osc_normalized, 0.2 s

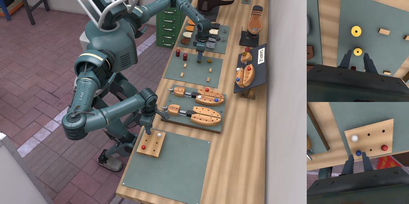R 332 -293 52, 0 0 -100, 6 -100 0, 26. L 433 307 42, 0 0 -100, 5 -100 0, 37. Base. Camera 605 -991 1058, -23 63 -74, 94 33 -1

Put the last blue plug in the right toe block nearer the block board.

[-0.003, -0.002, -0.001, 0.000, 0.000, 0.000, 0.48, 0.000, 0.000, 0.000, 0.000, 0.000, 0.000, 0.33, 0.000, 0.000, 0.000]
